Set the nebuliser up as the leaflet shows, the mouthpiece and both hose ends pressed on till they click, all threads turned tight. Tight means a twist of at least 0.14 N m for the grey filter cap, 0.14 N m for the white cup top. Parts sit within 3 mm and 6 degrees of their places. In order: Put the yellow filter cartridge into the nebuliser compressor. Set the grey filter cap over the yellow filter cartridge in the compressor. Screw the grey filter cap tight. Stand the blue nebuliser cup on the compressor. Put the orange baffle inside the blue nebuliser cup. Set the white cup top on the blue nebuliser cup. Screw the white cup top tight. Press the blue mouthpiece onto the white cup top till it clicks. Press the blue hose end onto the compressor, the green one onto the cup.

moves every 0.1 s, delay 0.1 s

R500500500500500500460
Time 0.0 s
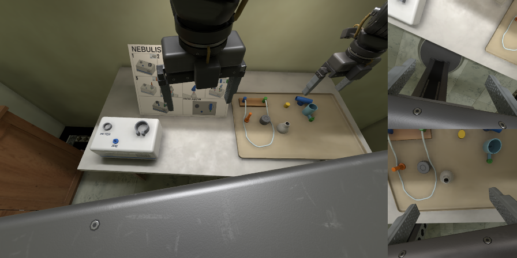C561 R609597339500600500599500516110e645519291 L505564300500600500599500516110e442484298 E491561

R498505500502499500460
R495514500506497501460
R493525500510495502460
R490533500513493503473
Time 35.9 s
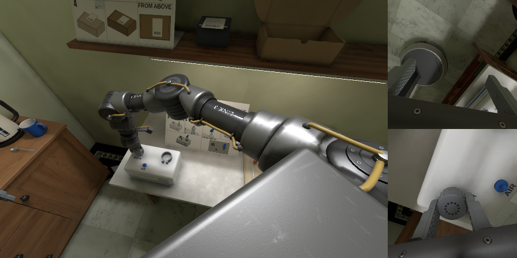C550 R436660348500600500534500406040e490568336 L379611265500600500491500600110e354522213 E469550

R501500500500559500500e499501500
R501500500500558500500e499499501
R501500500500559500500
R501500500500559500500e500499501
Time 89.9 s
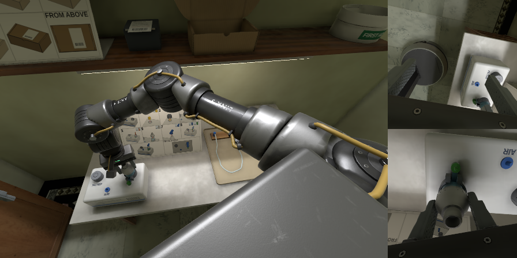C550 R432651321500600500403500475048e486558334 L379611265500600500491500600110e353523213 E469550

R500502499500557500500e499502499
R500502499500557500500e499502499
R499502499499556500500e499502499
R499502499499556500500e500500499
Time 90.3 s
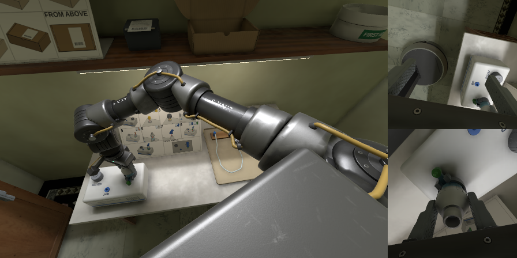C550 R432651321500600501413500549048e486558333 L379610265500600500491500600110e353522213 E469550

R499502500500556500500e498501498
R499502500500556500500e500501499
R499502500500556500500e500501499
R499502500500556500500e502503500
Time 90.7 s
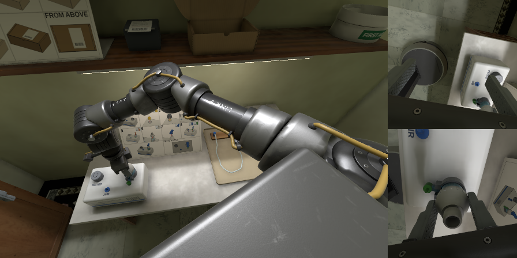C550 R432652321501600500471500596048e486559333 L379611265500600500491500600110e353523213 E469550

R499502500500556501500e501501501
R499502500499556501500
R499502500499554501500e504508503
R500501500499547500500
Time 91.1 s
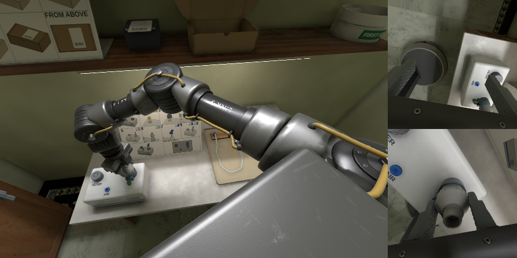C550 R432652321500600500544500590048e486560334 L379611265500600500491500600110e353522213 E469550

R500501500500539500500
R500501500500525500500
hold
hold
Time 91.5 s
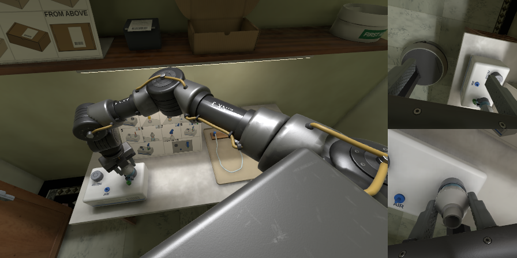C550 R432651321500600500573500568048e487563334 L379610265500600500491500600110e354522213 E469550

hold
R500501500500500500513
hold
hold
hold
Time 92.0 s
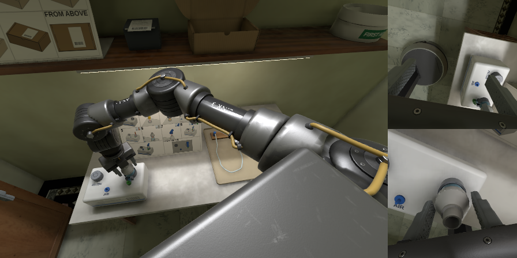C550 R432652321500600500573500568061e487563334 L379610265500600500491500600110e354522213 E469550

R500500500500491500500
R500500500500476500500
R500500500500461500500
R500499499500451500500e497486498
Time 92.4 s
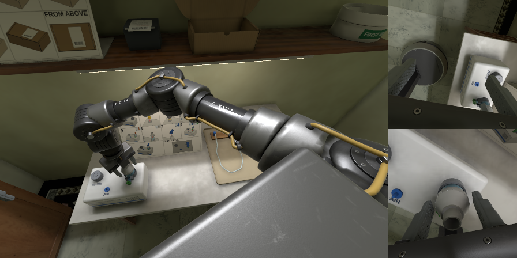C550 R432652321501600500552500586061e486561333 L379610265500600500491500600110e354522213 E469550

R500499499500447500500
R500500500500445500500
R500500500500445500500e495486497
R501500500500444500500
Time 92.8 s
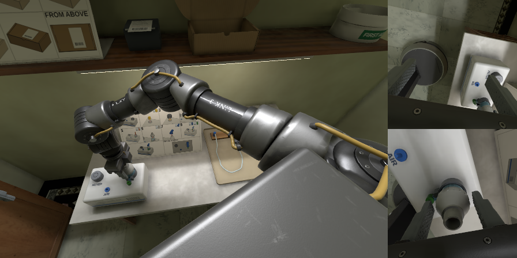C550 R432652321500600500480500598061e485556332 L379611265500600500491500600110e354522213 E469550

R501499500500444500500
R501500500499445500500
R500500500500445500500e497491497
R500500500500445500500e498497500
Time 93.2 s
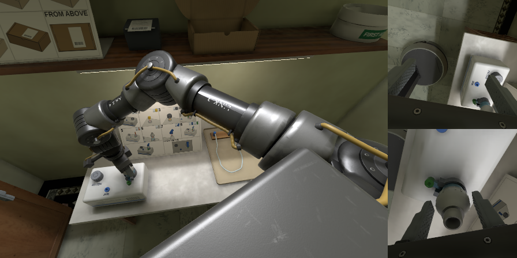C550 R432652321500600500418500557061e484551331 L379610265500600500491500600110e354522213 E469550

R500499500500445500500e500502502
R500500500500444500500
R501500501500444500500e500499502
R501500500500445500500e500499502
